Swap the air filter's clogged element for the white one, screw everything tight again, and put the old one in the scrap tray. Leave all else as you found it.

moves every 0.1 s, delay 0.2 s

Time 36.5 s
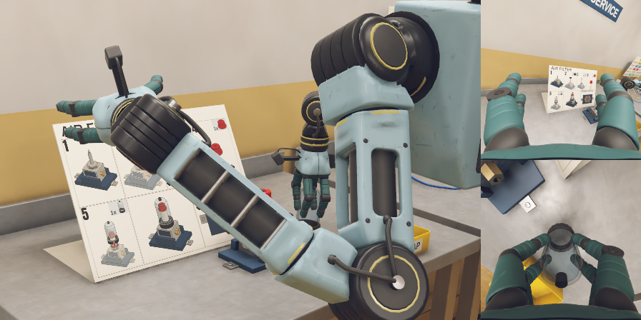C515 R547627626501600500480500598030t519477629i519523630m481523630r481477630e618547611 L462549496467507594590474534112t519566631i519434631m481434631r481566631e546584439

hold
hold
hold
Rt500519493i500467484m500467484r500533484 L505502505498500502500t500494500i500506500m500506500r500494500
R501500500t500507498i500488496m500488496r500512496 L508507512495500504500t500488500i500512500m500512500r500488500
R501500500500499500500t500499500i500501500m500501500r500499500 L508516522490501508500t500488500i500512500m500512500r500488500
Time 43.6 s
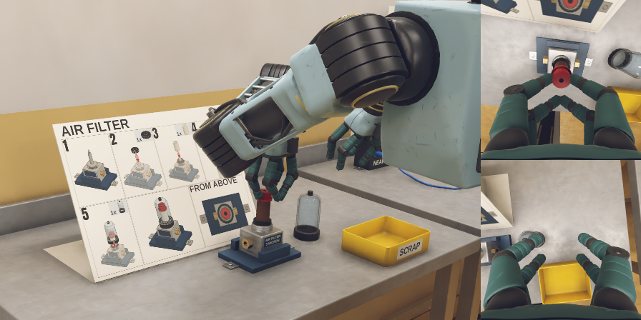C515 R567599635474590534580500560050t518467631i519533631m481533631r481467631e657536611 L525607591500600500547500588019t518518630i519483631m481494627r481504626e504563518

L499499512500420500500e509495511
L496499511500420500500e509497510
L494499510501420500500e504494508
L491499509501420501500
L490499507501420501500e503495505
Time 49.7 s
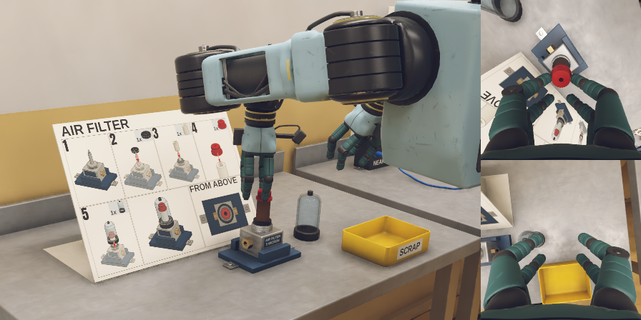C515 R567599636474590534580500560050t518467631i519533631m481533631r481467631e657536611 L516607593500600500510500400026t518521631i519479631m481483631r481516631e493543520

L505499489500433500500t500484495i500523491m500518492r500481491
L508499489501425500500t500484494i500523490m500517492r500483491
L510499491500421500500t501484494i500524490m500512494r500488494
L512499493500420500500
L513499496500420500500
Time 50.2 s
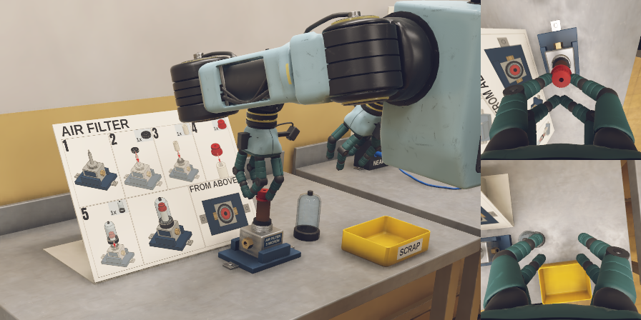C515 R567599635474590534580500560050t518467631i519533631m481533631r481467631e657536611 L517607590500600500572500430021t518519631i519482631m481493627r481505626e492546518

L513499498500420500500t500484494
L513499501500420500500
L512499503501420500500e511514504
L511499506501420500500
L509499508500420500500
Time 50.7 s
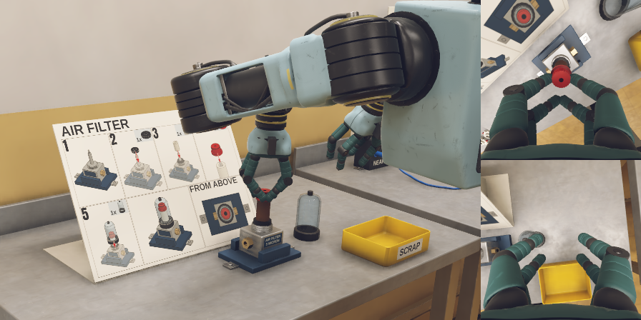C515 R567599635474590534580500560050t518467631i519533631m481533631r481467631e657536611 L522607589500600500596500528021t518519631i519482631m481493627r481505627e494550518

L507499510500420500500
L505499511500420500500
L502499511500420501500
L499499512500420501500
L497499511500420501500
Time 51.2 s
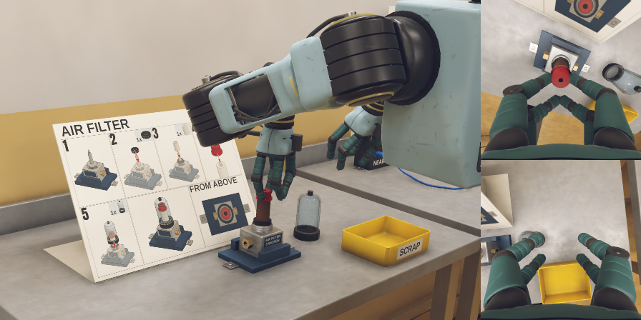C515 R567599636474590534580500560050t518467631i519533631m481533631r481467631e657536611 L525607592500600500523500597020t518518631i519481631m481493627r481505627e499554521

L494499510501420500500e514509506
L492499508501420500500
L490499506501420500500
L489499504500420501500
L488499502500420501500
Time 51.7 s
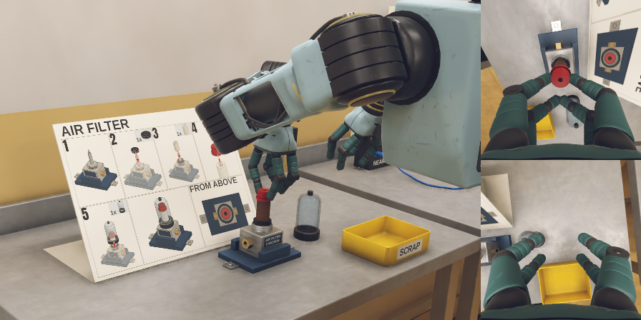C515 R567599636474590534580500560050t518467631i519533631m481533631r481467631e656536611 L524607597500600500434501575020t518518631i519481631m481493627r481505627e503556523

L487499499500420501500
L488499496500420500500
L488499493500420500500
L490499492500424500500e507514495
L493499493500443501500
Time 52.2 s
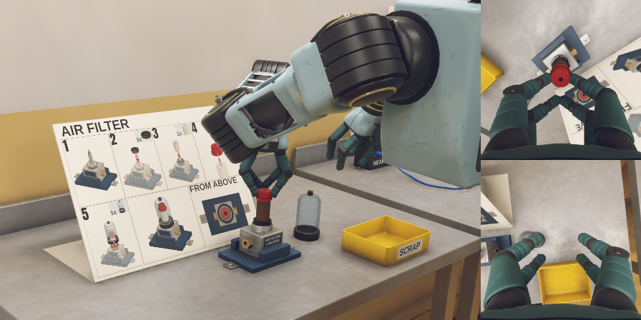C515 R567599636474590534580500560050t518467631i519533631m481533631r481467631e657536611 L519607598500600500405500469020t518518631i519481631m481493627r481505627e506560522

hold
hold
L500499498500495500500
hold
hold
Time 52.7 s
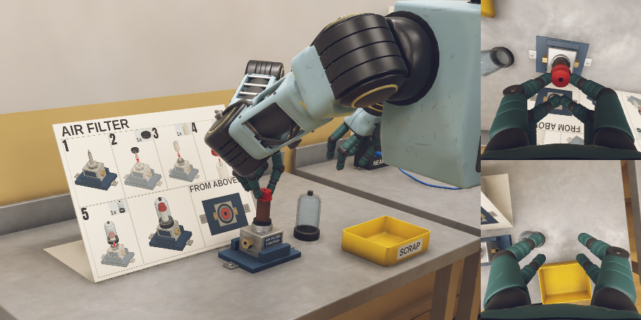C515 R567599635474590534580500560050t518467631i519533631m481533631r481467631e657536611 L517607596500600500439500421020t518518631i519481631m481493627r481505627e508563521

L501499499500501500500t500489496i500519492m500508496r500492496
L501499499500502500500t500496499i500507498m500503499r500497499
L501499499500504500500t500501500i500499500m500499500r500501500
L501499500500509500500t500503500i500496500m500497500r500503500
L503499501500528500500t500504500i500495500m500496500r500505500
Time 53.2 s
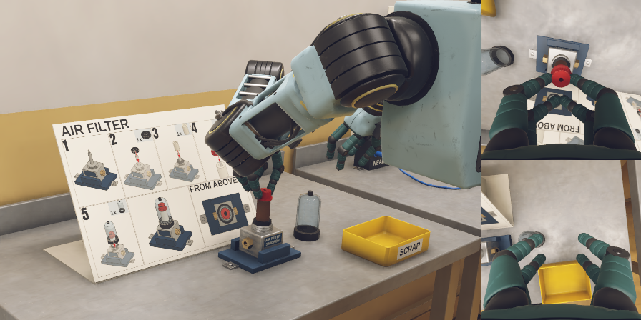C515 R567599636474590534580500560050t518467631i519533631m481533631r481467631e657536611 L517607596500600500438500422023t518520631i519481631m481492628r481505627e508563521

L506499503500550500500
L509499503500567500500i500498500m500494501r500506501
L511500503500576500500t500499500m500492502r500510503
L512499501500579500500t500499500i500501500m500491503r500510503
L512499498500580500500m500492503r500509503
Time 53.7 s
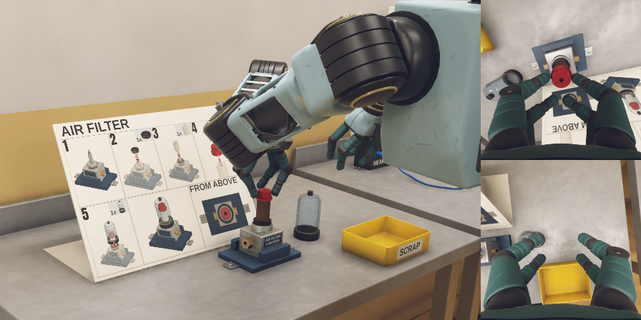C515 R567599636474590534580500560050t518467631i519533631m481533631r481467631e657536611 L519607598500600500404500471031t518523631i519476631m481486628r481513628e506560523

L512499495500580500500r500506502
L511499493500580499500t500501500r500504501e494494499
L510500490500580499500m500498500
L508500488500580499500
L505499487500580500500
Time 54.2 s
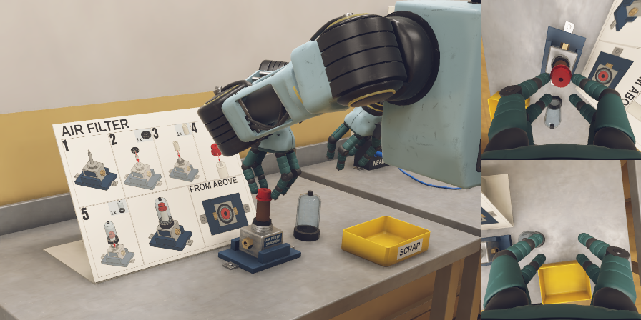C515 R567599636474590534580500560050t518467631i519533631m481533631r481467631e657536611 L524607597500600500428500569030t518523631i519477631m481478631r481522631e504556523

L503499486500580500500
L500499486500580500500
L498500486500580500500
L495500487500580500500
L493499488500580500500
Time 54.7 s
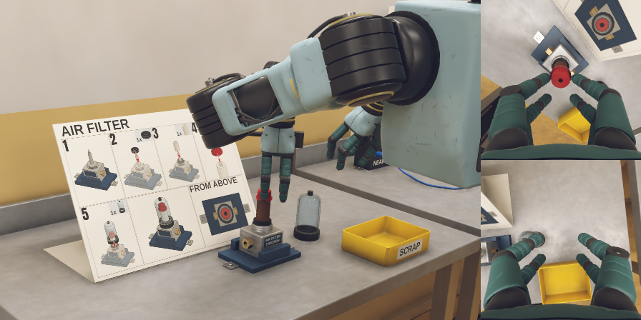C515 R567599636474590534580500560050t518467631i519533631m481533631r481467631e657536611 L525607592500600500525500597030t518523631i519477631m481477631r481523631e498553520

L491499490499580500500e490492494
L489499491499580500500
L489500494499581500500
L487500496500581500500
L487499500500581499500
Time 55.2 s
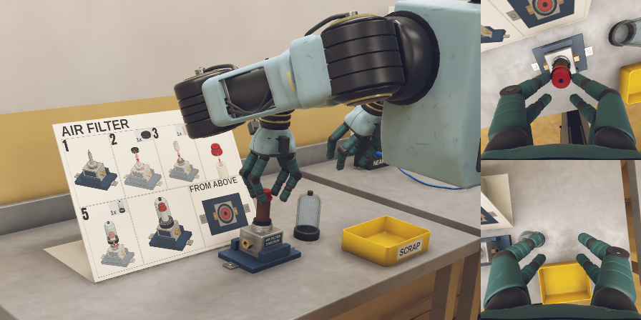C515 R567599636474590534580500560050t518467631i519533631m481533631r481467631e657536611 L522607589499600500597501526030t518523631i519477631m481477631r481523631e494549518

L488499502500580499500
L489499505500580500500
L490499506500580500500
L492499508500580500500
L494499509500576500500
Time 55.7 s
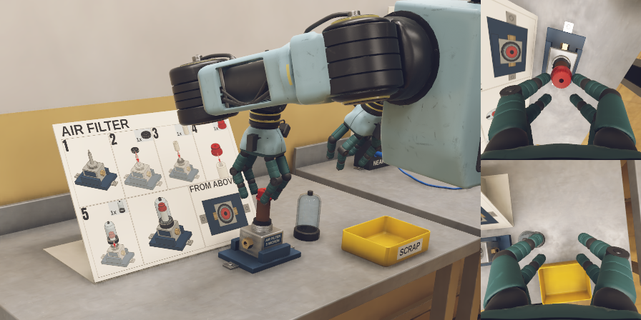C515 R567599636474590534580500560050t518467631i519533631m481533631r481467631e657536611 L517607590500600500569500428030t518523631i519477631m481477631r481523631e492545518

L497499507500557500500
L499499504500534500500
hold
hold
hold
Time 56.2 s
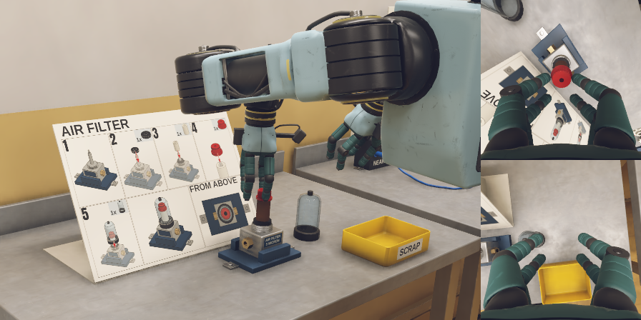C515 R567599636474590534580500560050t518467631i519533631m481533631r481467631e657536611 L516607593500600500507500400030t518523631i519477631m481477631r481523631e493542521

hold
Lt500495500i500506500m500504500r500495500
L500500498
L500500498500499500500t500495500i500506499m500504500r500495500
L500500498500497500500t500501500i500501499m500504500r500495500
L500500498500495500500m500504500
